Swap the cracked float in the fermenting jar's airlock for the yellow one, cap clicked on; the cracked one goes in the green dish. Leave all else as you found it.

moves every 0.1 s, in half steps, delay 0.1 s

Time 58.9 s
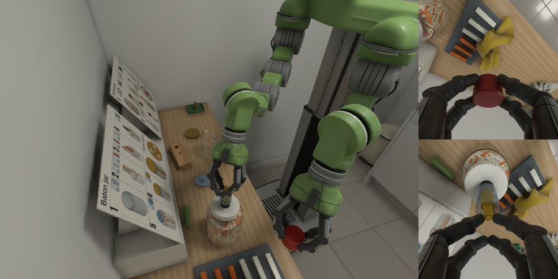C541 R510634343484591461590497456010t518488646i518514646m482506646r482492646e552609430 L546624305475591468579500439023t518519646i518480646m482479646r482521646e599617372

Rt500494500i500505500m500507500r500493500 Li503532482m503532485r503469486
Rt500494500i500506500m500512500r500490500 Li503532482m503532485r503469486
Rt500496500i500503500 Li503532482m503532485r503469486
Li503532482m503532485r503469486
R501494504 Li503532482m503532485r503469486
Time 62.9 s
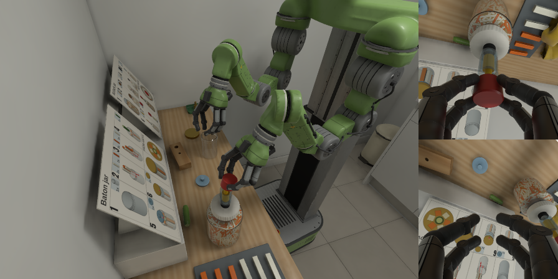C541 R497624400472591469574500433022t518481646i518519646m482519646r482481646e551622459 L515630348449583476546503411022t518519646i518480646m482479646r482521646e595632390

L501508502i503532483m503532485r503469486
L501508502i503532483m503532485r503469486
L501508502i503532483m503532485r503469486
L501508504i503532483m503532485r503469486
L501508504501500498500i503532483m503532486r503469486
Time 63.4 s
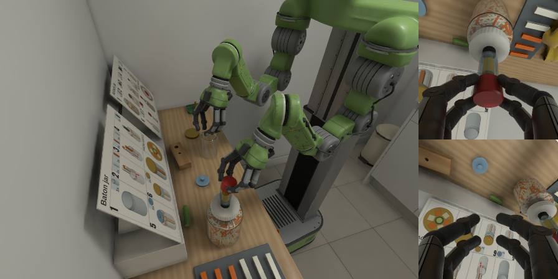C541 R497624400472591469574500433022t518481646i518519646m482519646r482481646e551622459 L515633348449583476547503412022t518519646i518480646m482479646r482521646e596634391

L501508502i503532483m503532486r503469486
L500506500i503532483m503532485r503469486
L496504499i503532483m503532485r503469486
L494500498i503532483m503532485r503469486
L494498498i503532483m503532485r503469486
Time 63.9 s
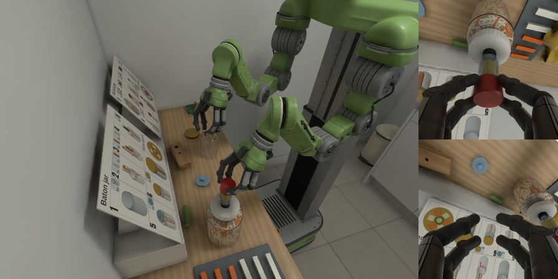C541 R497624400472591469574500433022t518481646i518519646m482519646r482481646e551622459 L514635347450583476546503411022t518519646i518480646m482479646r482521646e595634391

L494498498501500496500i503532483m503532485r503469486
L496500499503500490500i503532483m503532485r503469486
L496500499506500485500i503532483m503532485r503469486
L496502499509498482500i503532483m503532485r503469486
L498502499509500482500i503532483m503532485r503469486
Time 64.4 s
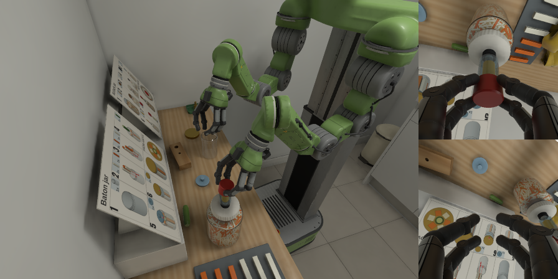C541 R497624400471591469574500433022t518481646i518519646m482519646r482481646e551622459 L513635347459589480547502412023t518519646i518480646m482479646r482521646e591628388

L499502502507500483500i503532483m503532485r503469486
L503500503505500489500i503532483m503532485r503469486
L505502504i503532483m503532485r503469486
L505502504i503532483m503532485r503469486
Li503532483m503532485r503469486
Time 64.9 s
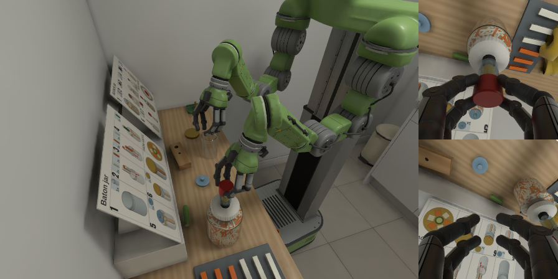C541 R497624400472591469574500433022t518481646i518519646m482519646r482481646e551622459 L513636347466593484547502412022t518519646i518480646m482479646r482521646e589624387

Li503532483m503532485r503469486
Li503532483m503532485r503469486
Li503532483m503532485r503469486
L501504502i503532483m503532485r503469486
L501508502i503532483m503532485r503469486
L501514502i503532483m503532485r503469486
L501520502i503532483m503532485r503469486
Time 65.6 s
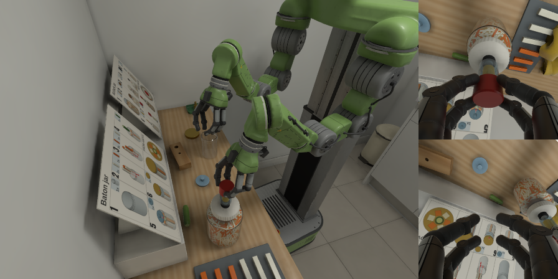C541 R497624400471591469574500433022t518481646i518519646m482519646r482481646e551622459 L513636347466593484547502412022t518519646i518480646m482479646r482521646e589625387

L500520500i503532482m503532485r503469486
L500520500i503532483m503532486r503470487
L500516500i503532483m503532485r503470486
L500512500i503532483m503532485r503470486
L500508500t500479490i500530486m500533484r500469486
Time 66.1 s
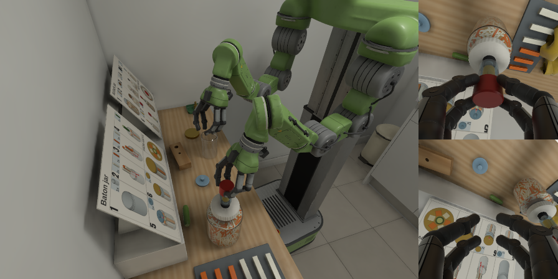C541 R497623400471591469574500433022t518481646i518519646m482519646r482481646e551622459 L513637347465592483547502412022t518518646i518480645m482479646r482521646e589625387

L502502501
L502498501
L502494501
L501492502
hold
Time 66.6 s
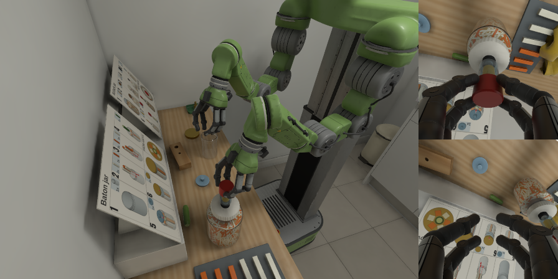C541 R497624399472591469574500433022t518481646i518519646m482519646r482481646e551622459 L513637347467593484547502412022t519518646i518480646m482479646r482521646e588624387

hold
L503492503
hold
L503494503t500490496i500517494m500518494r500484494
L503496503t500501500i500501500m500501500r500499500
Li500499500m500499500r500501500
Lt500501500i500498500m500499500r500501500
L501492502500498500500t500501500i500498500m500499500r500501500
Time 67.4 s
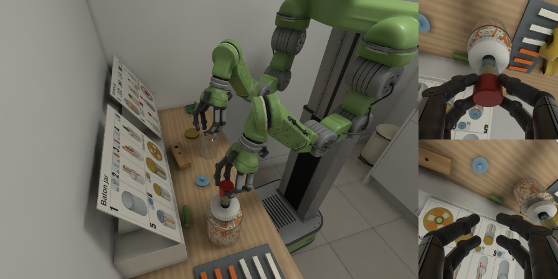C541 R497624400472591469574500433022t518481646i518519646m482519646r482481646e551622459 L513636347466593484547502412026t519520646i518478646m482476647r482523646e589624387

L501484502t500502500i500498500m500498500r500502500
L504470501498494499500t499510500i500491500m500492499r500509500
L511456499498490501500t499517500i500486500m500486499r500514500
L524454490498488501500t499517500i500485500m500484499r500516500
L544468477498488501500m500490500r500510500e521480498
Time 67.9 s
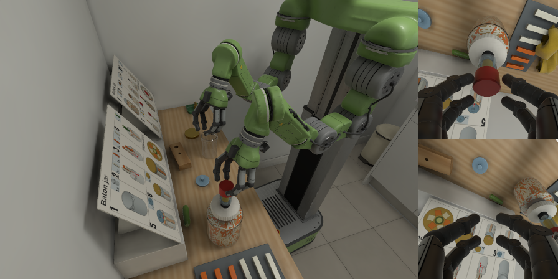C541 R497624400472591469574500433022t518481646i518519646m482519646r482481646e551622459 L514629346466592481552501414051t518534646i518467647m482466647r482534646e588619387

L564480466498486501500
L579486458498484501500
L582490455498484501500
L577492456498484501500
L564494464498486501500
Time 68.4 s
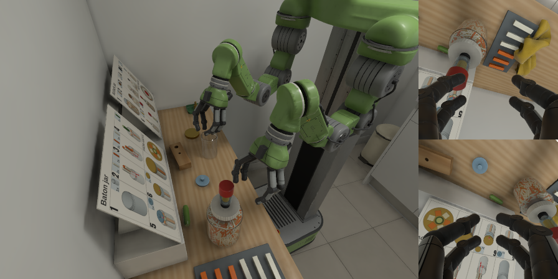C541 R497624400471591469574500433022t518481646i518519646m482519646r482481646e551622459 L532624336467591474563500422065t518541646i518460647m482459647r482541646e599619386

L549494474498490499500e515510492
L529496485
L512498495500498500500
hold
hold
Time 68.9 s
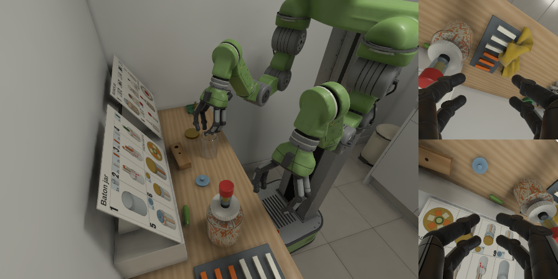C541 R497624399472591469574500433022t518481646i518519646m482519646r482481646e551622459 L541624330468591472567501426065t518541646i518460647m482459647r482541646e602621385

hold
hold
hold
hold
hold
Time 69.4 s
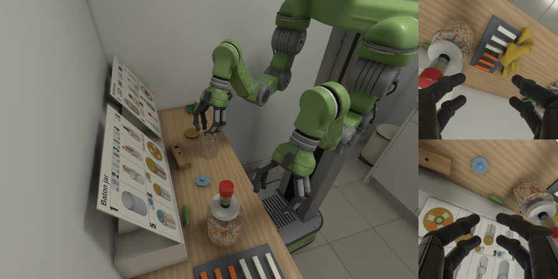C541 R497624400472591469574500433022t518481646i518519646m482519646r482481646e551622459 L541624330469591472567500426065t518541646i518460647m482459647r482541646e602621385

hold
hold
hold
hold
hold
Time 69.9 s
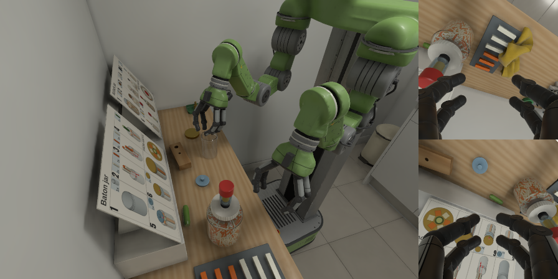C541 R497624399472591469574500433022t518481646i518519646m482519646r482481646e551622459 L541624330469591472567500426065t518541646i518460647m482459647r482541646e602621385

done
